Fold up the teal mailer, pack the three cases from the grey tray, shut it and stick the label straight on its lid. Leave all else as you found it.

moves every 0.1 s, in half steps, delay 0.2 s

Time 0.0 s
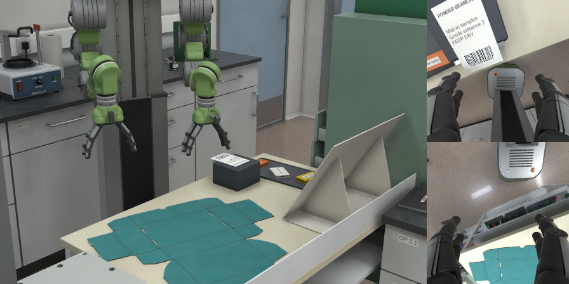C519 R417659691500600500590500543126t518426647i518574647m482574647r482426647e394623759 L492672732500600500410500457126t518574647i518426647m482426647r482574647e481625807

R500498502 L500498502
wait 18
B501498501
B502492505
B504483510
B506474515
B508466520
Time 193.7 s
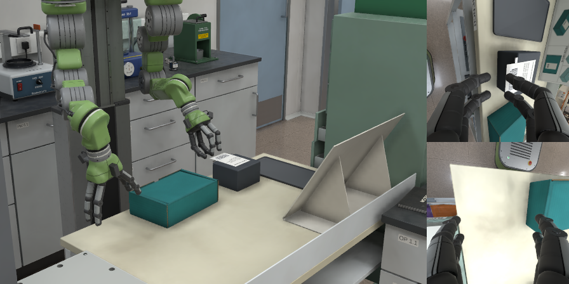C519 R432669612515597519560476576126t518426647i518574647m482574647r482426647e398617673 L498676732546579459559439447025t518520646i518479647m482480647r482520646e437639827

L526500478
L512498490
L504498500
hold
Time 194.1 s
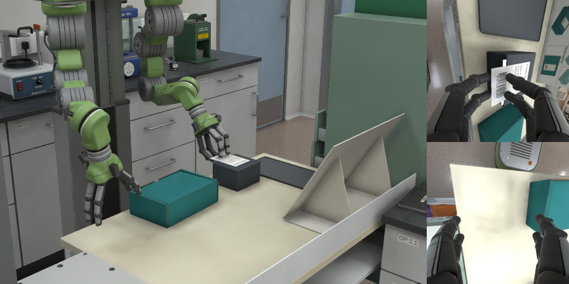C519 R432669612515597519560476576126t518426647i518574647m482574647r482426647e398617673 L504677726546579459559439447025t518520646i518479647m482480647r482520646e439642818

hold
hold
hold
Lt500495500i500505500m500505500r500495500
hold
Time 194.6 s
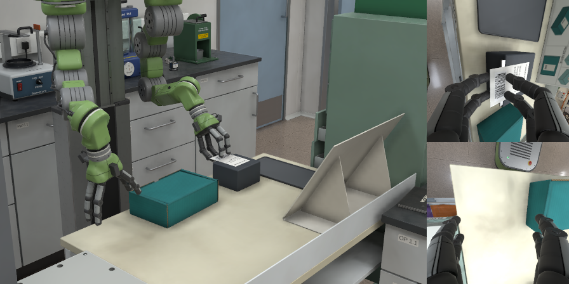C519 R432669612515597519560476576126t518426647i518574647m482574647r482426647e398617673 L504677727546579459559439447025t518520646i518479647m482480647r482520646e439642818

Lt500495500i500505500m500505500
Lt500495500i500505500m500505500r500495500
Lt500495500i500505500m500505500r500495500
Lt500495500i500505500m500505500
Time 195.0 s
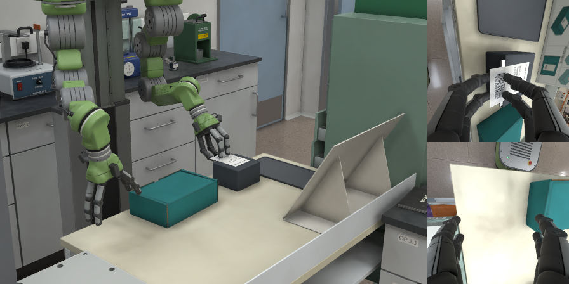C519 R432669612515597519560476576126t518426647i518574647m482574647r482426647e398617673 L504677726546579459559439447015t518515646i518484647m482484647r482515646e439642818

Lt500495500i500505500m500505500r500495500
Lt500499500i500505500m500505500r500501500
Li500501500m500501500r500499500
Lt500491496i500513494m500512494r500487494
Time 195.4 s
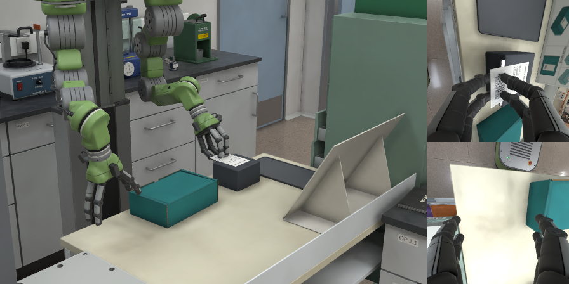C519 R432669612515597519560476576126t518426647i518574647m482574647r482426647e398617673 L504676726546579459559439447006t518511647i518488647m482488647r482512647e439642818

Lt500482491i500523487m500523487r500474487
Lt500477487i500530482m500530482r500466480
Li500524486m500525486
Lt500478488i500521488m500521488
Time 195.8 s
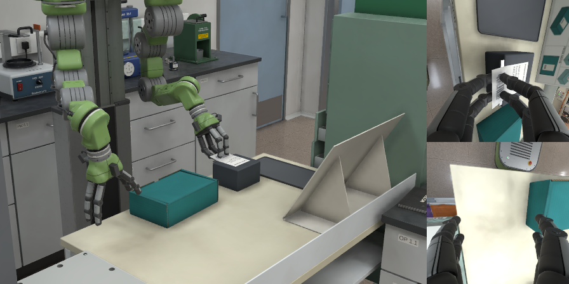C519 R432669612515597519560476576126t518426647i518574647m482574647r482426647e398617673 L504676726546578459558438448000t518509646i518495644m482495644r482510646e439642818

Lt500480489r500470482
hold
hold
L498494504t500479488m500520489
L500478500
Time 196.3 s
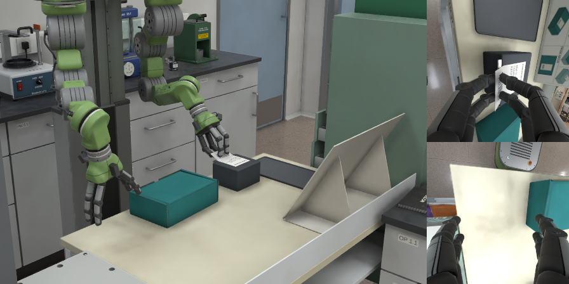C519 R432669612515597519560476576126t518426647i518574647m482574647r482426647e398617673 L504675726547578458558437448000t519509645i518496644m482496643r482509646e439642818

L508454494
L516434488500500500500t500479488i500518490e519504458
L520424484e525504448
L520420484
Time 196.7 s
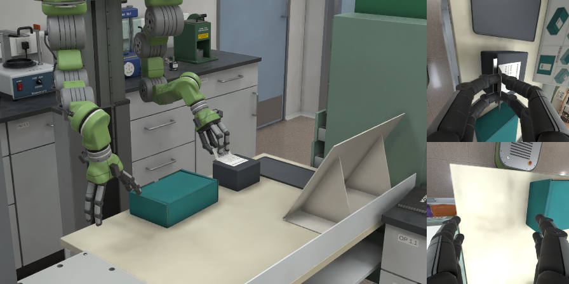C519 R432669612515597519560476576126t518426647i518574647m482574647r482426647e398617673 L506669725546579459559438447000t519508645i518498643m482497643r482507645e441642813

L514416488
L502422488
L480452464
L457484437500498500500i500518491m500518491r500472482
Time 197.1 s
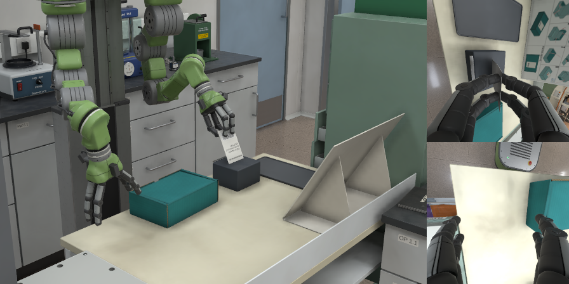C519 R432669612515597519560476576126t518426647i518574647m482574647r482426647e398617673 L509651721546579459559438447000t519507645i518497643m482497643r482507645e447641803

L447500423
L447502419500498500500
L447502417
L447502419498498500500
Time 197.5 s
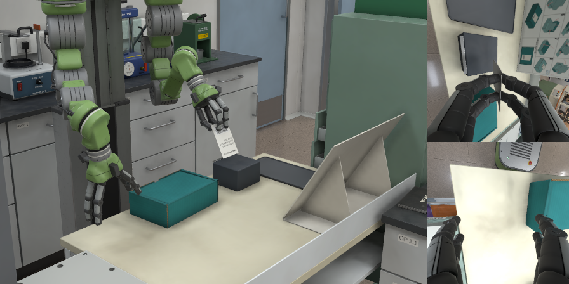C519 R432669613515597519560476576126t518426647i518574647m482574647r482426647e398617673 L501648707547579460559439448000t519507645i518497643m482497643r482507645e453640793

L447502421r500471481
L447502421
L447502421500498502500
L447502423
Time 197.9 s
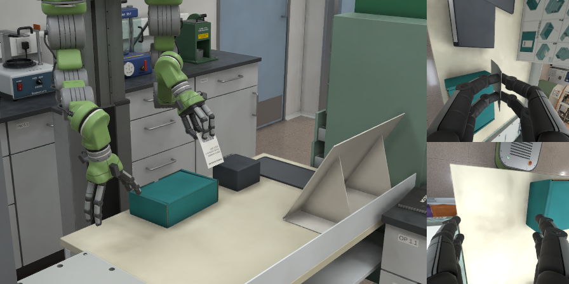C519 R432669612515597519560476576126t518426647i518574647m482574647r482426647e398617673 L489648689548579461560438449000t519507645i518497643m482497643r482507645e454639777

L447500421t500479487i500517491
L447502421498500500500
L449502421498498500500
L453500427
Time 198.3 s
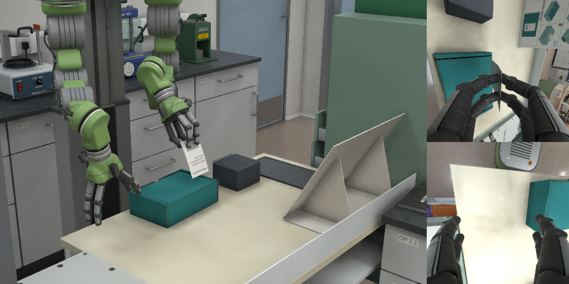C519 R432669612515597519560476576126t518426647i518574647m482574647r482426647e398617673 L478649671548579462561439450000t519507645i518497643m482497643r482507645e451635761

L471498456
L490500488i500517492m500517492r500471480
hold
hold
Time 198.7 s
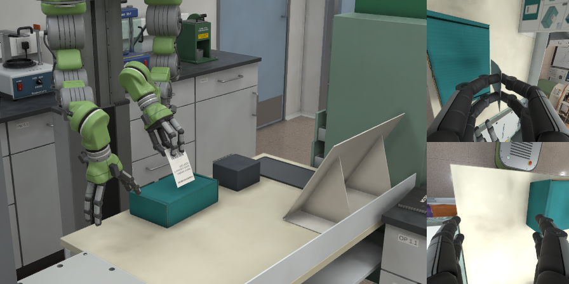C519 R432669612515597519560476576126t518426647i518574647m482574647r482426647e398617674 L470649658549579463561439450000t519507645i518497643m482497643r482507645e448631752

hold
hold
L500516500
L500532500
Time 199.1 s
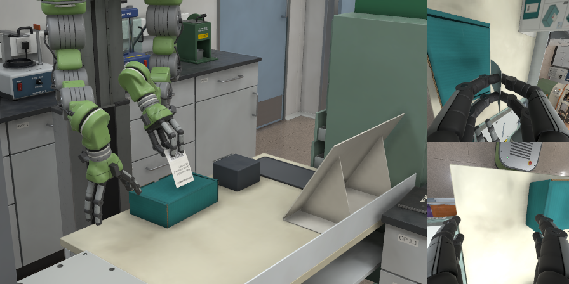C519 R432669613515597519560476576126t518426647i518574647m482574647r482426647e398617674 L470649658548579462561439450000t519507645i518497643m482497643r482507645e448632752

L500538504
L498536506500500502500
L492534510508500512500t500478486i500516492r500470479
L486534514516500520500
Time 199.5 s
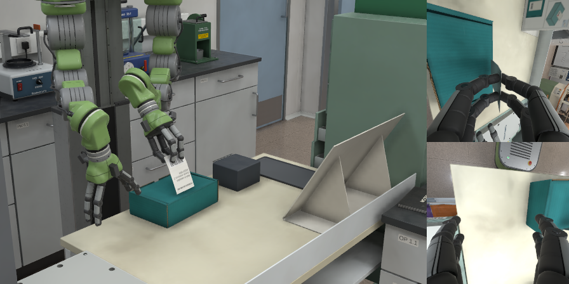C519 R432669612515597519560476576126t518426647i518574647m482574647r482426647e398617674 L470656658548579462561439450000t519507645i518497643m482497643r482507645e448635754

L482528514520500526500
R504500506 L482528516522500528500
R524506524502500498500 L486524514522500530500
R547512545502500496500 L490520514522500530500
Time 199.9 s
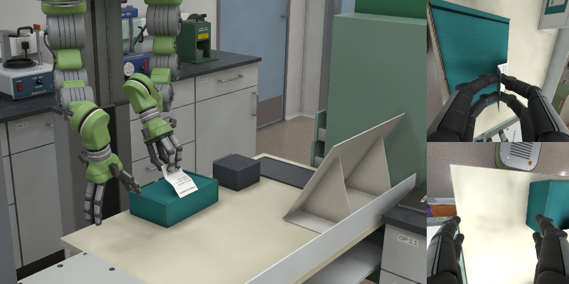C519 R432669612515597519560476576126t518426647i518574647m482574647r482426647e398617674 L466663660535589472570455444000t519506645i518496644m482496644r482506645e450632750

R559514555502500494500 L492516512522500528500
R561514555504500494500 L494514508522500526500
R559516555504500494500 L498510504520500524500
R559516555504500494500 L500506502516500522500
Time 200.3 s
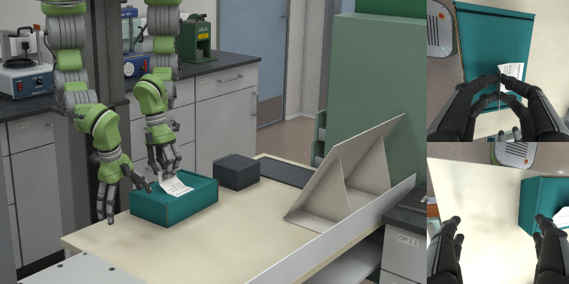C519 R442672621518596520560473576126t518426647i518574647m482574647r482426647e401622680 L463669663516598488577480439000t519506645i518496644m482496644r482506645e454628744

R559516553504500494500 L500502504508500514500
R555514551 L498498504
R532506534502500496500
R510500514 L500498504500500500500
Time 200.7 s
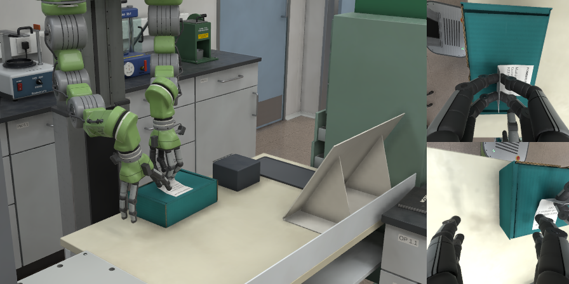C519 R455676632521595523559469575126t518426647i518574647m482574647r482426647e404627686 L463670663503600498578497437000t519506645i518496644m482496644r482506645e456625740

hold
hold
R496516504
R494530508500502500500
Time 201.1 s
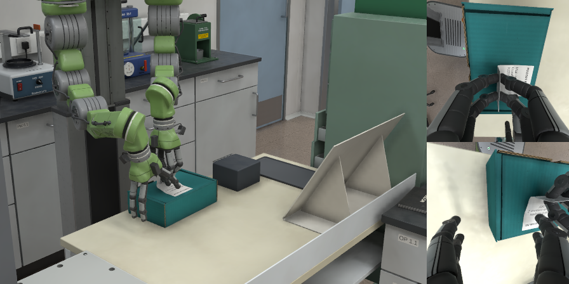C519 R458676635523594524558467574126t518426647i518574647m482574647r482426647e404628686 L463670663503600498578497437000t519506645i518496644m482496644r482506645e456625740

R492534504 L502500500i500516493m500519490
R492528496 L504502500
R494518496m500499500
Ri500495502 L502500500
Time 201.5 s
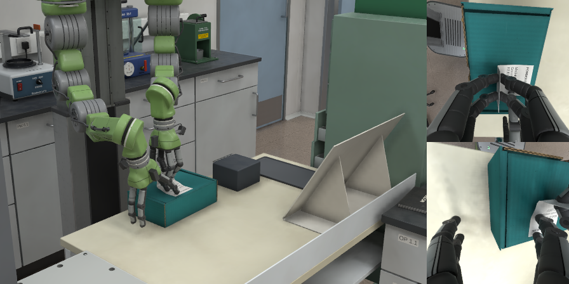C519 R456682635523594524559467574126t518426647i518577645m482576646r482426647e403631687 L463670663502600498578497437000t519506645i518496644m482495644r482506645e457625740

Ri500492503m500494502
Ri500490504m500492503
R498508502i500489504m500491503 Lt500484491i500513495m500515493r500478486
R492512498i500488505m500490504 Lt500494497i500505498m500505498r500492496
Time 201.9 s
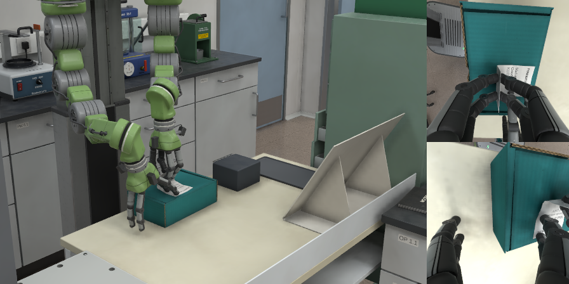C519 R456683635524594525558465573126t518426647i518580644m482579644r482426647e403631686 L463671663503600498578497437000t519506645i518496644m482495644r482505644e457625740

R486516494496502504500i500487506m500490504 L502500500t500501500i500499500m500499500r500501500
R486516494i500485507m500488505 L502502500t500501500r500501500
Ri500482508m500485506 L500504502t500501499i500498500m500499500r500501499
Ri500478509m500482507 L496504504t500502499i500497500m500498500r500502499
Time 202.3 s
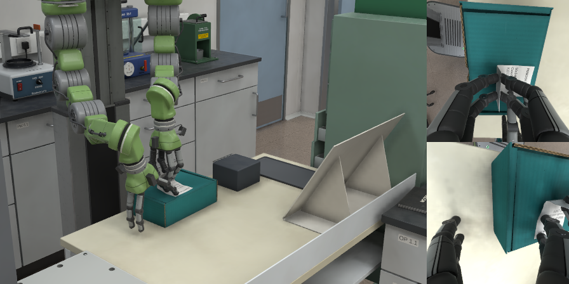C519 R455684634525593525559465573126t518426647i518583642m482582643r482426647e402631686 L464671663503600498578497437000t519508645i518495644m482494645r482507645e457625739

Ri500476508m500480507 L494504506t500506500i500493501m500493500r500506500
Ri500475509m500479508 L484504508500502500500t500513501i500483502m500484501r500513501
Ri500473509m500477508 L476504508500504500500t500517502i500476502m500481502r500517502
Ri500473509m500477508 L476502512i500474501r500514501
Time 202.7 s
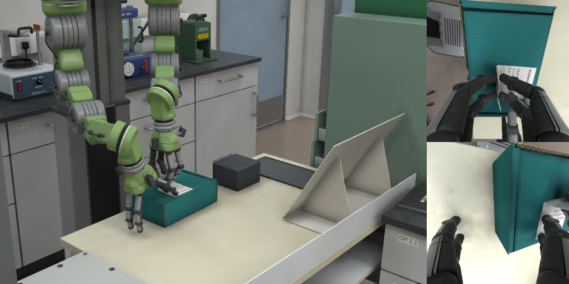C519 R455684634525593525559464572126t518426647i518582643m482581643r482426647e402631686 L463672664503600498578497437006t519512645i518490645m482489645r482511645e456626741

Ri500472508m500476508 L478502516i500472502m500492501r500509501
Ri500472508m500476508 L482502514i500493500
Ri500472507m500476507 L484504516t500501500i500504500
Ri500472507m500476507 L486500516r500501500
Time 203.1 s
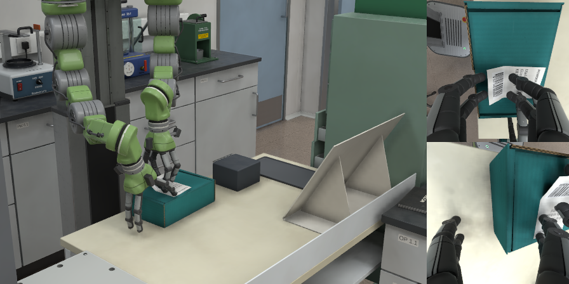C519 R455683634526593526558464573126t518426647i518578645m482578645r482426647e402631686 L458673666503600497577496436046t519527646i518465646m482473647r482526646e454628743

Ri500472507m500475507 L488500516i500506500r500501500
Ri500472507 L492500510
Rm500475507
Ri500471507
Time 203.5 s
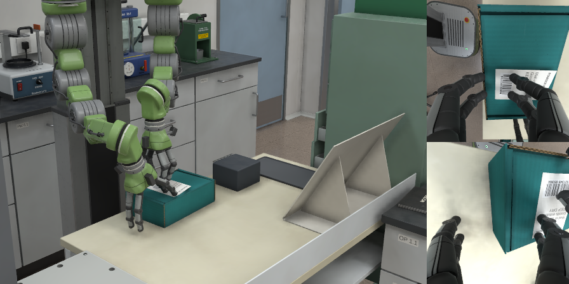C519 R455683635526593526558463573126t518426647i518576645m482576645r482426647e402631685 L455673670502600498577497436040t519527646i518471646m482473647r482527647e453629746

Rm500474507
Ri500471508
Ri500470508
Rm500473508 L498502496
Ri500469508
Rm500473507
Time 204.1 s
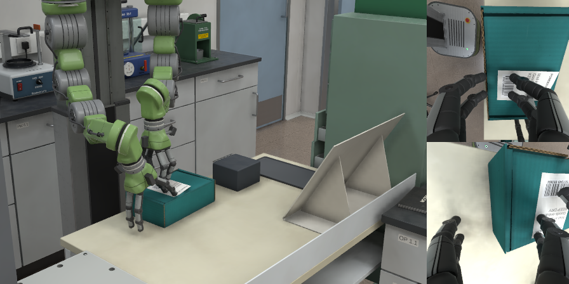C519 R455683635526593526558463573126t518426647i518576646m482575646r482426647e402631685 L455673670502600498577497436040t519527646i518472646m482473647r482528647e453629746

Rm500473507
Rm500473507
Ri500469507
L508500492
Rm500472506 L526500482500496500500
L532508478500494500500
Ri500469507 L524520482
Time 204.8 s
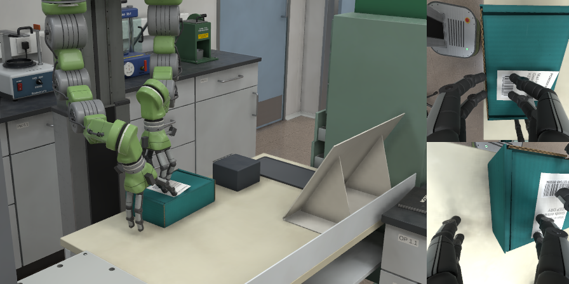C519 R455683635526593526558463573126t518426647i518575646m482575647r482426647e402631685 L457673669502600498577497436040t519527646i518472646m482473647r482528647e454628744

L518520486500498500500
Ri500469507 L518510486
L524508482t500502501i500501500
L532506474i500504500m500505499r500503501
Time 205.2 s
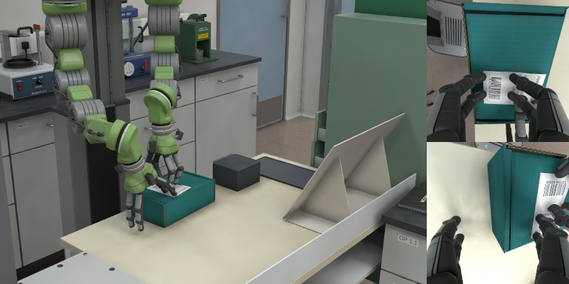C519 R455683635526593526558463573126t518426647i518574647m482574647r482426647e402631685 L462675666502600498579497439040t519526646i518470647m482470647r482525646e456628742

Rm500476506 L538506469t500499500i500504499m500505499r500499500
L542506467t500493498i500518496m500519496r500489497
R494516504494496508500i500475505m500482505 L536506474t500483495i500533492m500536491r500476492
R500498512494490510500i500478504m500485504 Lt500476490i500551483m500555482r500465484
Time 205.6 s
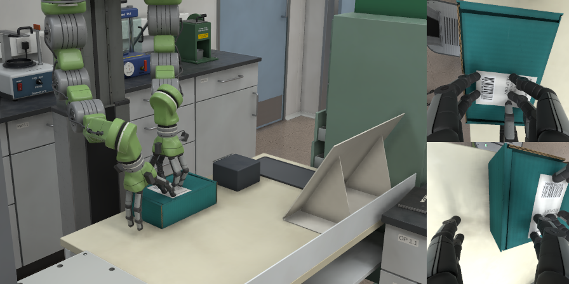C519 R455681633527593525559463572126t518426647i518568649m482566649r482426647e402631685 L467675661501600499578498438050t518526646i518459647m482456648r482525646e459625737

R488490526496488510500i500482503m500490503 L518504488t500477489i500553479m500559478r500468483
R461492545i500492501m500498500 Lt500517505i500497501m500506501r500522507
R443498553i500501500m500505499 Lt500523508i500478508m500486505
R439504555496496502500i500507499m500509498 Lm500483506
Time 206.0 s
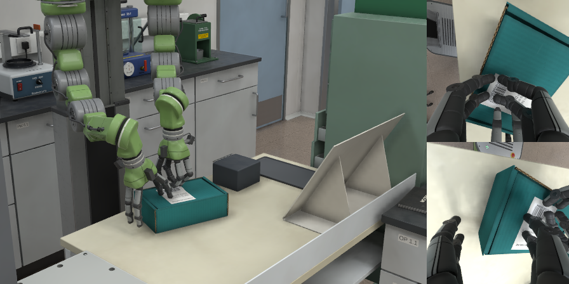C519 R453679636524594525558465573109t518427647i518552652m482554652r482426647e400631689 L470677658501600499578498438000t518505639i518494638m482486642r482496634e460624735

R453514539i500512498m500512497 Lt500514504m500484504
R474524516i500513497m500514496 Lt500504501m500485503r500509502
R492526502i500514496m500512496 Lt500501500m500489502
R498522502i500512496m500510496 Lr500502500
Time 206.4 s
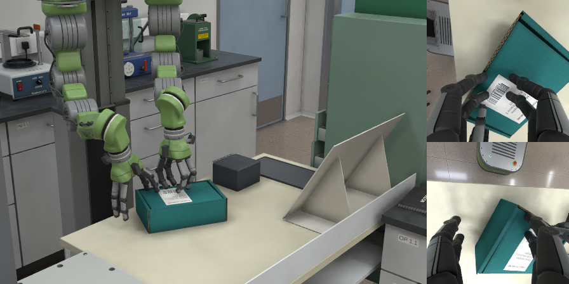C519 R442680644524594524558467575117t518426647i518560651m482563650r482426647e394634697 L470675659503600498579497438040t518529647i518473646m482473646r482526646e460624736

Ri500511497m500508497 Lt500499500r500501500
Ri500509498m500506498
Ri500509497m500504498 Lr500502501
Ri500509497m500499500
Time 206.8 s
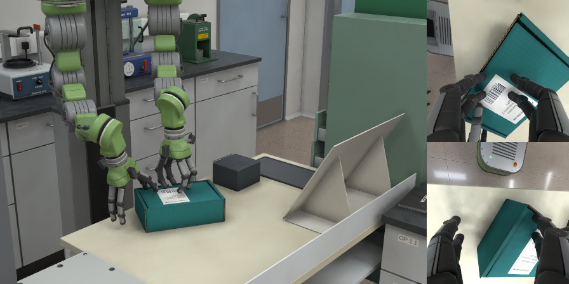C519 R442682643524594525557465575126t518426647i518570648m482574646r482426647e394634696 L471675658502600498579497438040t518528647i518472646m482471647r482527646e460624736

Ri500509497m500498501 Lm500494502r500502501
Ri500510496m500498501
R506492510e500492508 L496492502m500495502e498504498
R508466514i500510496 L498470504
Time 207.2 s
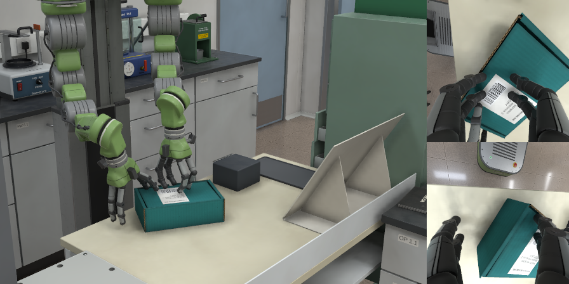C519 R441682643524594525557465575126t518426647i518571648m482575646r482426647e394634696 L471675658502600498579497438040t518528647i518472646m482470647r482527646e460624736

R496442492492500504500i500503499 L508456524498500500500m500499500
R471438452490500502500i500496501 L525458560494500500500m500505498r500499500
R455442427488502502500i500494502 L537466584490500500500m500506498
R451442419486502502500i500495502 L541468589488500500500
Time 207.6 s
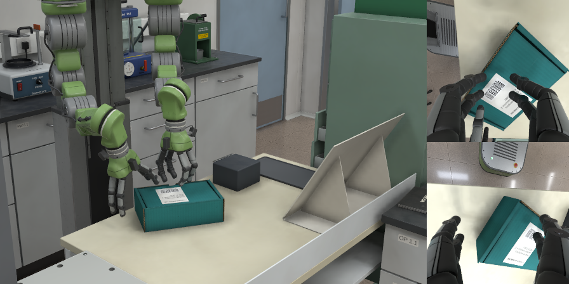C519 R440673639522595522557469576126t518426647i518579645m482574646r482426647e395628695 L473668664502600496579496438040t518528647i518472646m482468648r482529647e461626741

R451444417486500502500 L541468589490500500500
R453446417486500502500 L541470587490500500500
R463458436490500502500 L541470587490502500500
R482478472494500502500 L541470587490502498500
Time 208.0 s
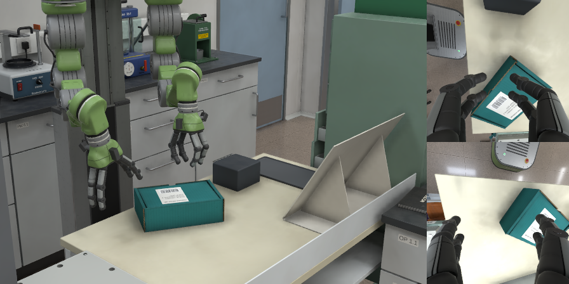C519 R429661620521597513558477578126t518426647i518574647m482574646r482426647e394619684 L482661682502599486579490439040t518528647i518472646m482472647r482528647e462631759

L531476572494500498500
L517488538498500500500
hold
hold
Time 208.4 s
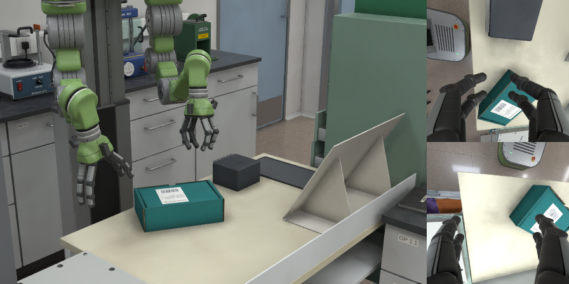C519 R427659617521597510558479579126t518426647i518574647m482574646r482426647e393618682 L488656696502598480578486439040t518528647i518472646m482472647r482528647e461632771

hold
hold
hold
L500498510
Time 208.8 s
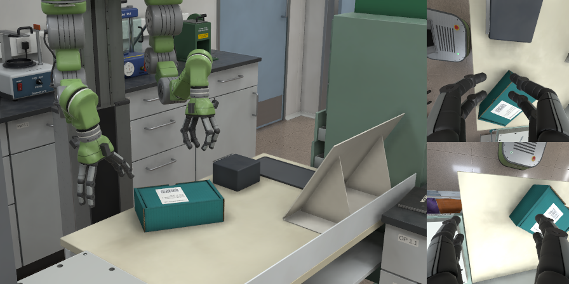C519 R427659616520597510558479579126t518426647i518574647m482574646r482426647e394618682 L488657695502598481578486439040t518528647i518472646m482472647r482528647e462631771

hold
hold
hold
L485508460504514498500
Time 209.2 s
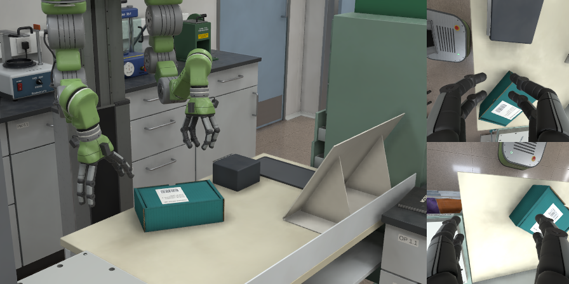C519 R427659617520597510558479579126t518426647i518574647m482574646r482426647e394618682 L488656696502598481578486439040t518528647i518472646m482472647r482528647e461631771

L469518420506528498500
L463522402508532496500
L463522402508532496500
L461520403506532496500
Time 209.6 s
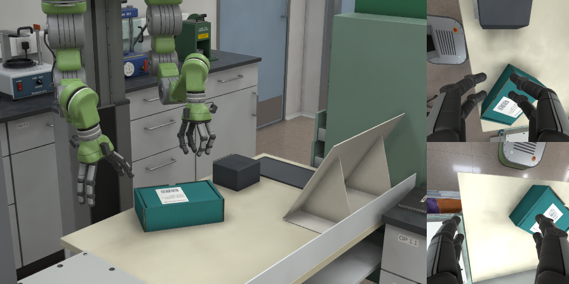C519 R427659616520597510558480579126t518426647i518574647m482574646r482426647e394618682 L483660682501599485567488427040t518528647i518472646m482472647r482528647e463629759

L461518405506532498500
Re500502498 L463518404506532498500e493450414
L463520404504534496500
L463522402504534496500
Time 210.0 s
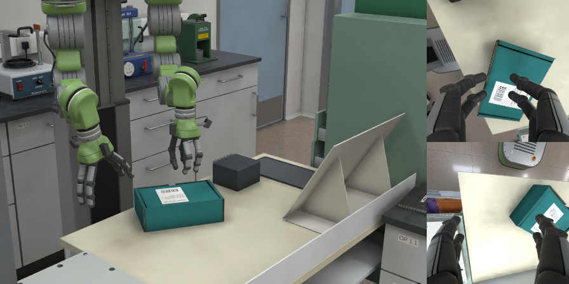C519 R427659616520597510558480579126t518426647i518574647m482574646r482426647e394618682 L476665661501600492548493412040t518528647i518472646m482472647r482528647e462621740

L465522410504530498500
L477528444502518500500
L492536482498506500500
L498534502
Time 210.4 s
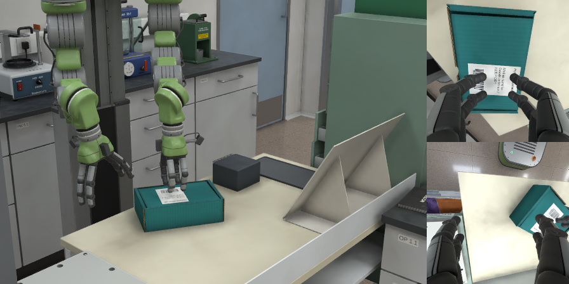C519 R427659616520597510558480579126t518426647i518574647m482574646r482426647e394618682 L469671643501600497529497404040t518528647i518472646m482472647r482528647e460609722

L500522506
L500512504
L500508504
L500496504
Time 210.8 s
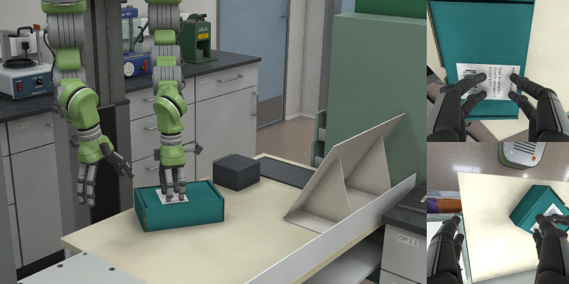C519 R427659617520597510558480579126t518426647i518574647m482574646r482426647e394618682 L469675643501600496529495404039t518528647i518473646m482472646r482528647e460611722

L498486508
L494484520
L492494534
L494510530
